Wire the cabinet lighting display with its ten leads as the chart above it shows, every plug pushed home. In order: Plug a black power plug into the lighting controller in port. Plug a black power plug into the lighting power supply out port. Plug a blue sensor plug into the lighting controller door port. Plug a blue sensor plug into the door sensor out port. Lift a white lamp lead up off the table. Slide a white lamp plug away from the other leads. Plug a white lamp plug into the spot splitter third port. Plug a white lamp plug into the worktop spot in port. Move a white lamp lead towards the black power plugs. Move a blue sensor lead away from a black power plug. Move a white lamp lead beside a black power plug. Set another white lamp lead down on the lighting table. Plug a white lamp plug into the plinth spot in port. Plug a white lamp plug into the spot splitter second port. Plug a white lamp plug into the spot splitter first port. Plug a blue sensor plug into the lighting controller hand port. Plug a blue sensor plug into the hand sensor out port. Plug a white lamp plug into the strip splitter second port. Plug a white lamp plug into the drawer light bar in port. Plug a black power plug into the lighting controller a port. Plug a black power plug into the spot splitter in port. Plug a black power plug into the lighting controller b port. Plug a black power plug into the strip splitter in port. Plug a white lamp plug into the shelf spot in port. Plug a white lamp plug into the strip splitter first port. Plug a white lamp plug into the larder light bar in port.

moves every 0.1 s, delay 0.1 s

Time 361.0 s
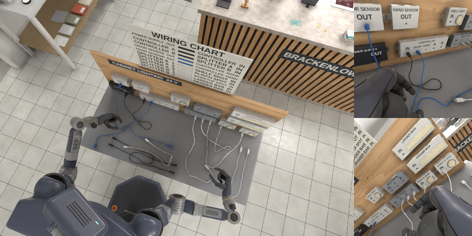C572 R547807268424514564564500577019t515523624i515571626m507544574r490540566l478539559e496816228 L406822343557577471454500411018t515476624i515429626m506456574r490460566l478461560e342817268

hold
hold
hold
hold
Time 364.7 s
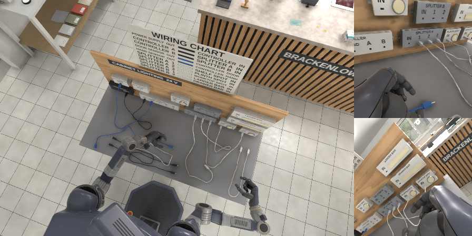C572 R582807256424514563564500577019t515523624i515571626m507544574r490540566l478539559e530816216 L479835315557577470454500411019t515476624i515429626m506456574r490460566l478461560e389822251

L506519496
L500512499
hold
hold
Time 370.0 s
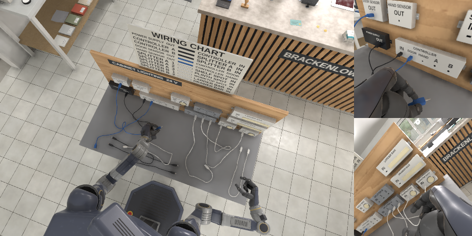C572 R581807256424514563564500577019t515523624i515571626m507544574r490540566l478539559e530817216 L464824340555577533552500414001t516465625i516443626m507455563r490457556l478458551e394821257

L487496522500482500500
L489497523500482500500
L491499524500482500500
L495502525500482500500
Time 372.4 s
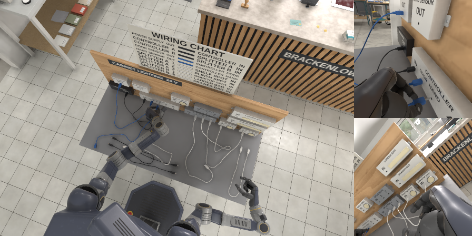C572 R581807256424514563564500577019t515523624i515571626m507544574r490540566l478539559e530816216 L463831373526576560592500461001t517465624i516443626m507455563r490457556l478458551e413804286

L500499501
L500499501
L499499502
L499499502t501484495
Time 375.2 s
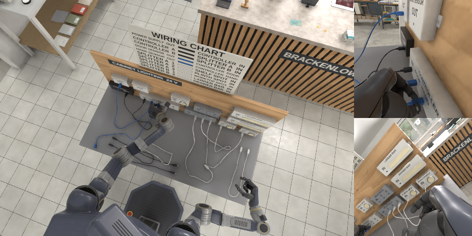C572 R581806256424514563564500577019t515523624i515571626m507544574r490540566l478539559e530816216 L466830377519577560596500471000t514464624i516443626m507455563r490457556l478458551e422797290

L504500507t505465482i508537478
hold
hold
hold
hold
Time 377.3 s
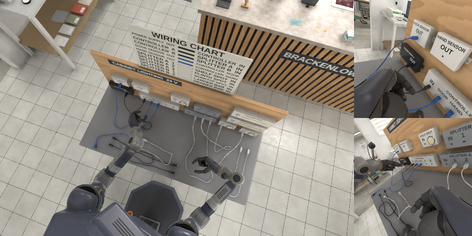C572 R518814279415546475472500596019t515523624i515571626m507544574r490540566l478539559e526819211 L440811355551561560577499436019t515477624i515429625m507457573r490460564l479460557e392821256

R458504516502482494500 L458479486507516493500r500500502l500500502
R458504515502482495500 L457482486507516493500
R459503515503483495500 L456485486507515493500
R459503515504484495500 L457489486506515493500
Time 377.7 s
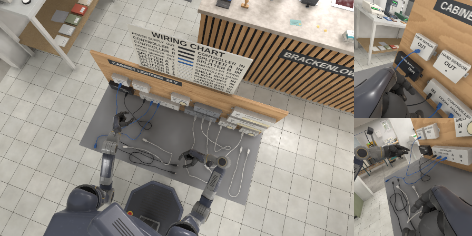C572 R500816286429554455447501585019t515523624i515571626m507544574r490540566l478539559e528816220 L422803349570549552560499420019t515477624i515429625m507457574r490460566l478461559e396824237

R459503515504484495500 L457493486505516492500
R458504514504483495500 L455497486505517492500
R457504514505482496500 L455500485505517492500
R456503514505482496500e498483534 L455503485504517491500
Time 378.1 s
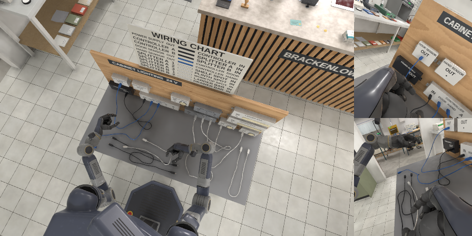C572 R482818292448562442426500567019t515523624i515571626m507544574r490540566l478539559e528811233 L403801343586537536539499408019t515477624i515429625m507457574r490460566l478461559e394824238

R457503514505483496500 L456506485503517490500
R458503514506483497500 L456508485503517491500
R458503514506483498500 L458509486503516491500
R457503513506483498500 L460509487502515491500e463487513
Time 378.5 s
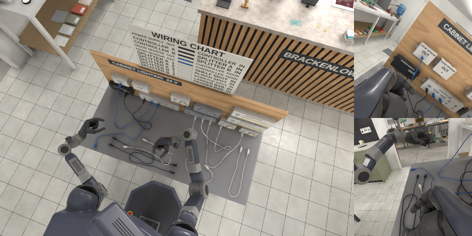C572 R464820299468569435410500544019t515523624i515571626m507544574r490540566l478539559e523802250 L384804336596522515515500401019t515477624i515429625m507457574r490460566l478461559e381821244

R458504513506483498500 L467508489501513493500
R460504512506484498500 L475506491500510495500
R466502510506486498500 L488502495500505497500
R474501507505489499500 L497499497
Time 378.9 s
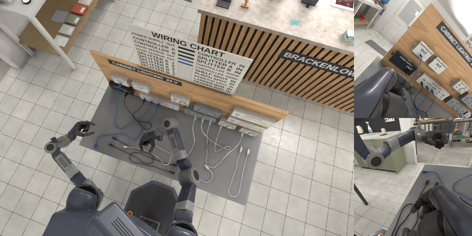C572 R447822305487575435402501521019t515523624i515571626m507544574r490540566l478539559e508790264 L372806332599514501501500400019t515477624i515429625m507457574r490460566l478461559e371817248

R486500503503494500500 L502499498
R497500500
hold
hold
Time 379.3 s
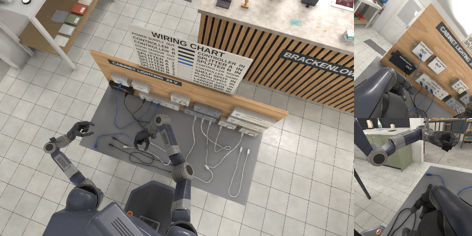C572 R444822306490577436401500515019t515523624i515571626m507544574r490540566l478539559e504786267 L373806332599514501501500400019t515477624i515429625m507457574r490460566l478461559e371817248

hold
hold
hold
R501499497 L502499498
hold
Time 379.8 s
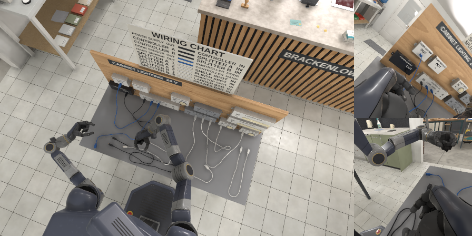C572 R443822306490577436401500516019t515523624i515571626m507544574r490540566l478539559e504786267 L372806332599514501501500400019t515477624i515429625m507457574r490460566l478461559e371817248

hold
hold
hold
B500502500
B500507500
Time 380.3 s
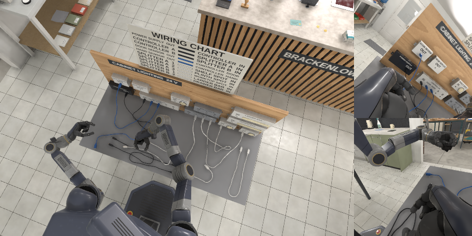C572 R444822306490577436401500516019t515523624i515571626m507544574r490540566l478539559e504787267 L373806332599514501501500400019t515477624i515429625m507457574r490460566l478461559e371817248

B500515500
B500523500
B500532500
B500539500
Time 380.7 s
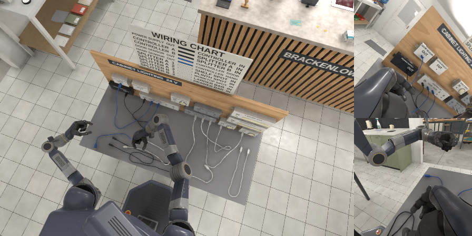C572 R437822308490577436401500516019t515523624i515571626m507544574r490540566l478539559e495787270 L366806335599514501501500400019t515477624i515429625m507457574r490460566l478461559e362817251

B500545500
B499550500
B499554500
B500556500
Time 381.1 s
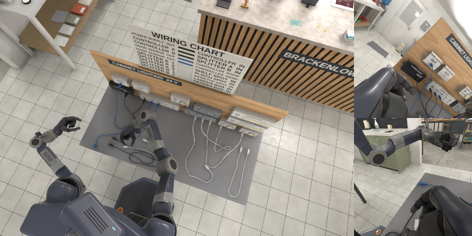C572 R417822315490577436401500516019t515523624i515571626m507544574r490540566l478539559e474787277 L346806342599514501501500400019t515477624i515429625m507457574r490460566l478461559e341817258

B500558500
B499559500
B499558500
B500556500
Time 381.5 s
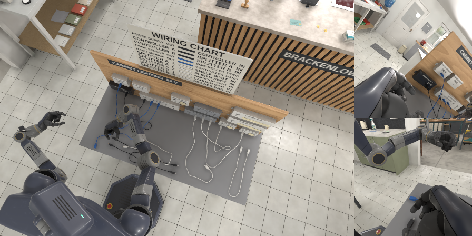C572 R392822324490577436401500516019t515523624i515571626m507544574r490540566l478539559e450787285 L322807350599514501501500400019t515477624i515429625m507457574r490460566l478461559e317817267

R502499498 B500552500
B500548500
B500542500
B500536500
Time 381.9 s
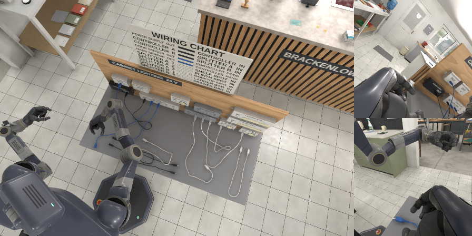C572 R371822332490577436401500515019t515523624i515571626m507544574r490540566l478539559e430787293 L300807358599514501501500400019t515477624i515429625m507457574r490460566l478461559e297817274

B500529500
B500521500
B500513500
hold
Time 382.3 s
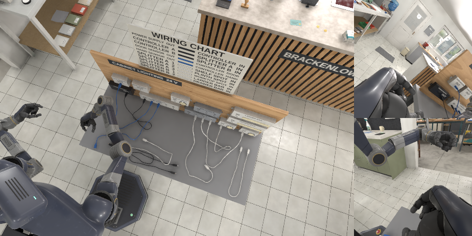C572 R360822336490577436401501515019t515523624i515571626m507544574r490540566l478539559e421787296 L289807362599514501501500400019t515477624i515429625m507457574r490460566l478461559e288817277

hold
R502500496 B500500500
R503506490
R505513482
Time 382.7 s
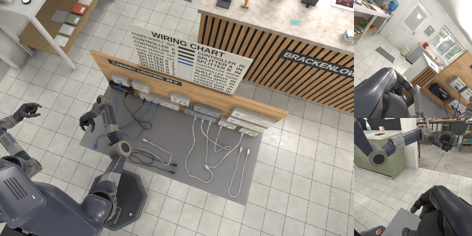C572 R361823335490577436401500516019t515523624i515571626m507544574r490540566l478539559e422789295 L290806362599514501501500400019t515477624i515429625m507457574r490460566l478461559e287817278

R508519473
R512523468
R513526469
R510527474
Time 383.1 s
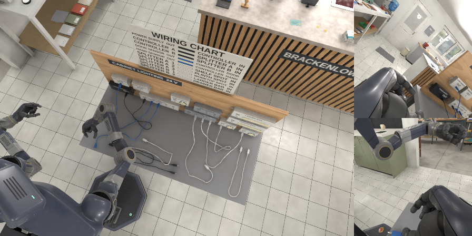C572 R364832324490577437401500516019t515523624i515571626m507544574r490540566l478539559e429801284 L289806362599514501501500400019t515477624i515429625m507457574r490460566l478461559e287817278

R506525485
R502520494
R500511498
hold
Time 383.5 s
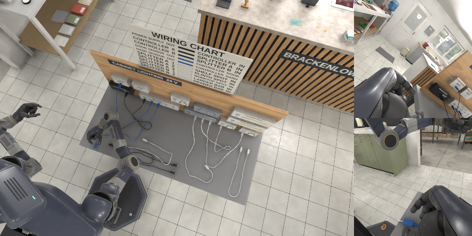C572 R366842318490576436401500516019t515523624i515571626m507544574r490540566l478539559e429805279 L289806362599514501501500400019t515477624i515429625m507457574r490460566l478461559e287817278

hold
hold
hold
R497503498500498501500
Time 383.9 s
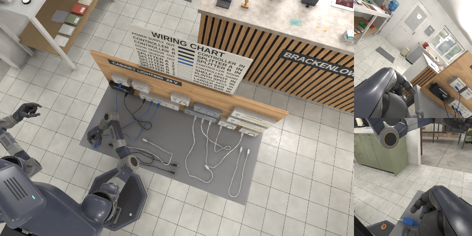C572 R366842318490577436401500516019t515523624i515571626m507544574r490540566l478539559e429805279 L289806362599514501501500400019t515477624i515429625m507457574r490460566l478461559e287817278

R494506497500497501500i500498500
R496509498500497500500t500505499i501493498
R499511498t500503500i500496500
R500510499t500504499i500495499
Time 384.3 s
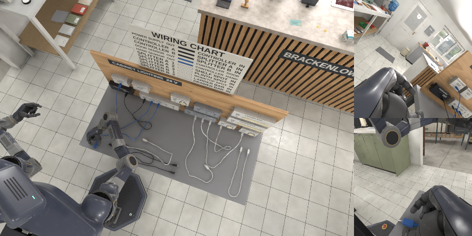C572 R365845318492576436401500512015t515525624i516567625m507544574r490540566l478539559e427804281 L289806362599514501501500400019t515477624i515429625m507457574r490460566l478461559e287817278

R501508499501500500500t501511497i501489497m500500498r500500498l501500498
Rt500502500i500497500m499500500r500500501l501500500
Rt500507499i501493498m500500498r500500499l500500499
Rt500497501i500503501m500500501r500500501l500500501
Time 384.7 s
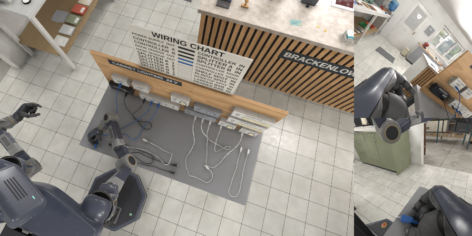C572 R365848318492577436401500512005t516532623i516560624m506544573r490540565l479539559e426805281 L289806362599514501501500400019t515477624i515429625m507457574r490460566l478461559e287817278

Rt500508498i501491497m500500499r500500498l500500499
Rt501515495i502485495m500500497r500500497l501500497
Rt500509498i501492498
Rt500506499i500496499m500500497r500500497
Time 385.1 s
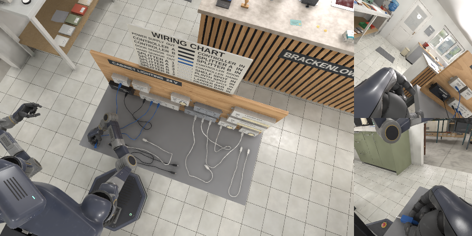C572 R365848318492577436401500512001t516534623i516557623m506544571r490540563l479539557e426805281 L289806362599514501501500400019t515477624i515429625m507457574r490460566l478461559e287817278

Ri501495499m500500497r500500497l501501498
Rt500507498i501493498m500500497l500501498
Rt501508498i502492498m500500497r500500497l500500498
Rt501509498i502491497m500500497r500501497l500500498
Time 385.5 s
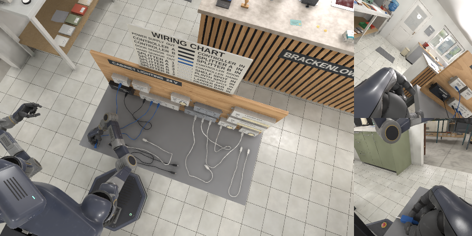C572 R365848318492577436401500512002t516534623i516558624m506544567r490540560l479540554e426805281 L289806362599514501501500400019t515477624i515429625m507457574r490460566l478461559e287817278

R500499498t501512497i502488496m500500497l500501498
R501491498500502500500t501515495i501486494m500500497r500501498l500501498
R501482498500505500500i502485494m500501498r500501498
R502477499500512500500t502517494i503483494l500501499
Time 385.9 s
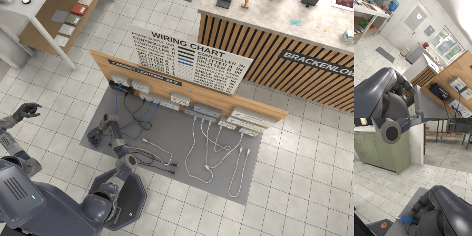C572 R365846318491577437401500514001t515535623i516557624m507544564r490541557l478541552e428806279 L289806362599514501501500400019t515477624i515429625m507457574r490460566l478461559e287817278

R503476499500519500500i503483493m500501499r500501499e516513479
R508477501500522500500t503518493i503482492r499502499
R512479504500522501500t503520493i503481492
R515483508500522501500t503522492i503480491
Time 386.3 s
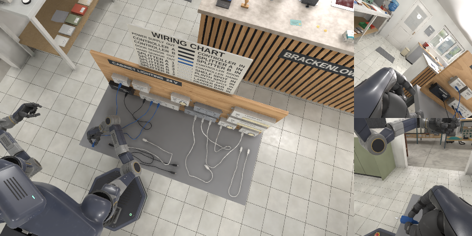C572 R366836319474577442409500541001t515535623i518557624m507545563r490543556l478542551e434812269 L289806362599514501501500400019t515477624i515429625m507457574r490460566l478461559e287817278

R517486510499522500500t503523491i500478490
R519487511499522500500t506524490i498476488
R520488511500522500500t509526488i501473486
R520489510500522500500t510528487i503472485
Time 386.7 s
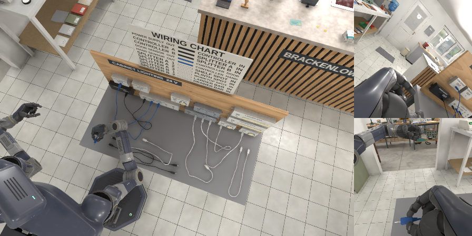C572 R373829324455576453428500569000t512536623i518557625m507545563r489543556l478542551e435816259 L289806362599514501501500400019t515477624i515429625m507457574r490460566l478461559e287817278

R519489510500521500500
R519489510500521500500i506473486
R519489511500522500500
R519490510500522500500
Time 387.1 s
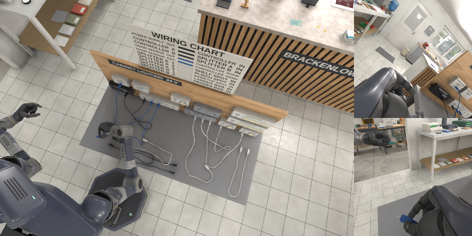C572 R381825330443576471455500589001t518536624i516557625m507545563r489543556l478542551e434819252 L289806362599514501501500400019t515477624i515429625m507457574r490460566l478461559e287817278

R519490510500522500500t502528487
R519490510500522500500
R518490510501522500500
R518490510501522500500
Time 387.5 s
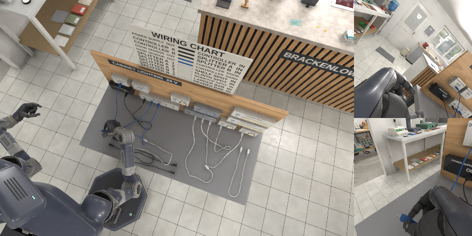C572 R389820336436576492487500599001t519536624i516557625m507545563r489543556l478542551e431821246 L289806362599514501501500400019t515477624i515429625m507457574r490460566l478461559e287817278

R518490510500522500500
R518490511500522500500
R518490511500522500500
R518490510500522500500t501528487i506472486
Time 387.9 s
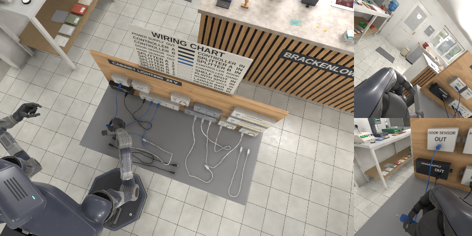C572 R397816342437576514521500598001t519536624i516557625m507545563r489543556l478542551e429822244 L289806362599514501501500400019t515477624i515429625m507457574r490460566l478461559e287817278

R517490510500522500500
R517490511500522500500
R517490511500522500500
R517490511500522500500e505496512
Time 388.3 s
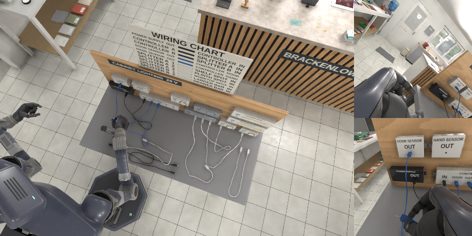C572 R405812348445576534552500585000t518536624i516557625m507545563r489543556l478542551e428822246 L289806362599514501501500400019t515477624i515429625m507457574r490460566l478461559e287817278

R517490511500522500500
R518490512500522500500
R516491512500522500500t500528487i506471485
R516491511500522500500
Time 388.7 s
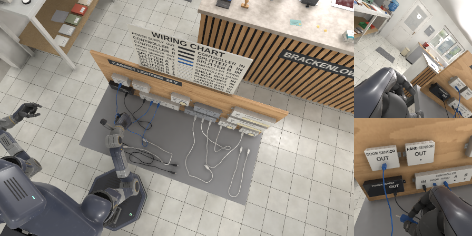C572 R413808354459576550577500563000t518536624i516557625m507545563r489543556l478542551e430819254 L289806362599514501501500400019t515477624i515429625m507457574r490460566l478461559e287817278

R516491511500522500500
R516491512500522500500
R516491513500522500500
R516491513500522500500
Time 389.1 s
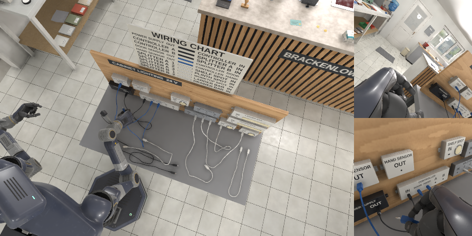C572 R421804360478576561594500534000t514536623i516557625m507545563r489543556l478542551e429815265 L289806362599514501501500400019t515477624i515429625m507457574r490460566l478461559e287817278

R516490513500523500500
R516491513500523500500
R516491514500522500500
R515492515499522500500t505527488
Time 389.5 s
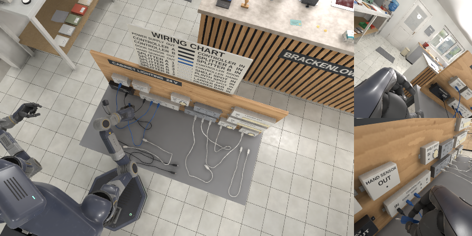C572 R428800367499576565600500500000t514536623i516557625m507545563r489543556l478542551e427807278 L289806362599514501501500400019t515477624i515429625m507457574r490460566l478461559e287817278

R515493516500521500500
R514494518500518500500e494475526
R512496518500514500500e495475523
R509498516500507500500
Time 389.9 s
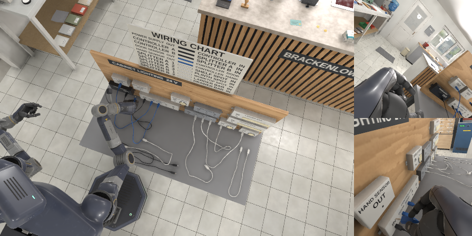C572 R435798375518577562596500471000t514536623i516557625m507545563r489543556l478542551e423796289 L289807362599514501501500400019t515477624i515429625m507457574r490460566l478461559e287817278

R507500512500502500500
R504500506
Rt506527488
hold
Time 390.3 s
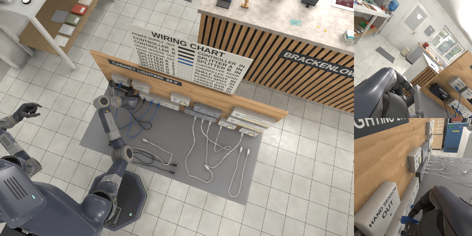C572 R437798380521577560594500467000t514536623i516557625m507545563r489543556l478542551e423793291 L289806362599514501501500400019t515477624i515429625m507457574r490460566l478461559e287817278

hold
hold
hold
R502499501502506500500
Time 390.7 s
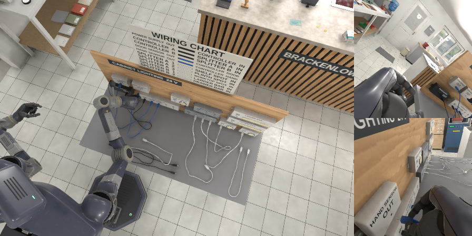C572 R437798380521577561594500467000t515536623i516557625m507545563r489543556l478542551e423793291 L289806362599514501501500400019t515477624i515429625m507457574r490460566l478461559e287817278

R503499504503511500500
R502499505502508500500
R502499504
R502499502
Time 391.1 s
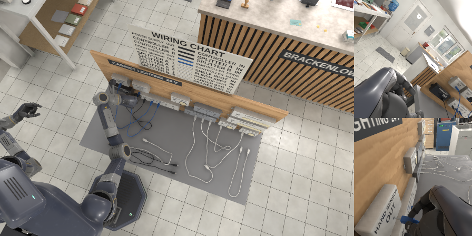C572 R438798382528575560590501457000t515536623i516557625m507545563r489543556l478542551e420789294 L289807362599514501501500400019t515477624i515429625m507457574r490460566l478461559e287817278

R502499500
R502499500
hold
R501500501
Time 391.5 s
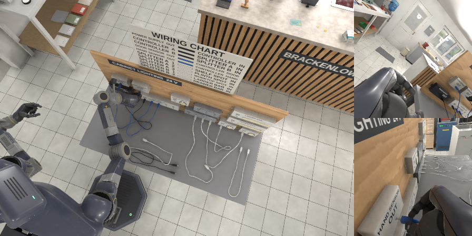C572 R439798383527575560590501457000t514536623i516557625m507545563r489543556l478542551e420789295 L289806362599514501501500400019t515477624i515429625m507457574r490460566l478461559e287817278

R502500503500501500500
R502499503
R501499504500501500500t507527488
hold
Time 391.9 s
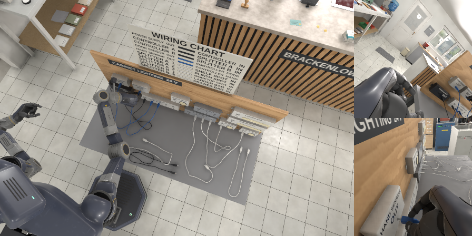C572 R439797384528575559590501456000t514536623i516557625m507545563r489543556l478542551e419787296 L289806361599514501501500400019t515477624i515429625m507457574r490460566l478461559e287817278

hold
R502500501501500500500
hold
hold
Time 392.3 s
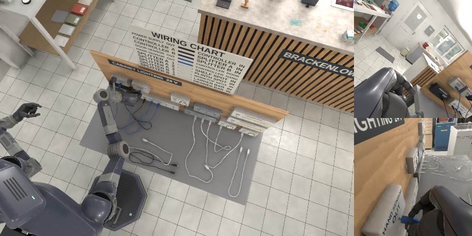C572 R439798385529575560590501456000t515536623i516557625m507545563r489543556l478542551e419786296 L289806362599514501501500400019t515477624i515429625m507457574r490460566l478461559e287817278

hold
R502500501t507530486i507469483
R502500502t507531484i507467481
R502500504t507532484
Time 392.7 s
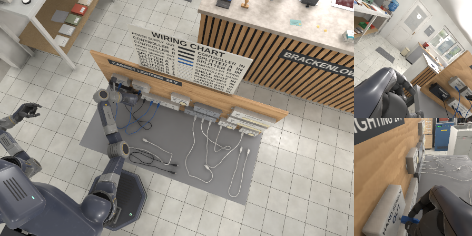C572 R439798385529575559590501456000t515536623i516557625m507545563r489543556l478542551e419786296 L289806362599514501501500400019t515477624i515429625m507457574r490460566l478461559e287817278

R502500504t508532484
R502500505501501500500
R502501506
R502499506
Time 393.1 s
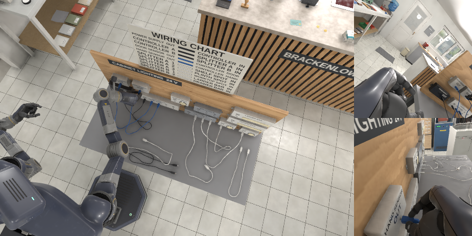C572 R439797385530575559589501454000t514537623i516557625m507545563r489543556l478542551e419785297 L289806361599514501501500400019t515477624i515429625m507457574r490460566l478461559e287817278

R502499506500500500500
R502501507
R502503507501500500500
R502502507
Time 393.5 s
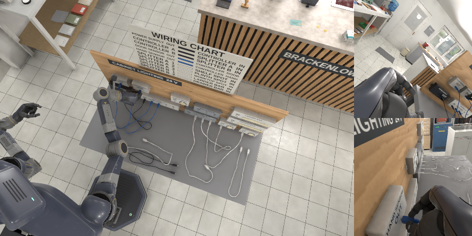C572 R439798386530575559588501453000t514537623i516558625m507545563r489543556l478542551e418783298 L289806361599514501501500400019t515477624i515429625m507457574r490460566l478461559e287817278

R501499506501501500500
R501500506
R501502507
Rt510530485
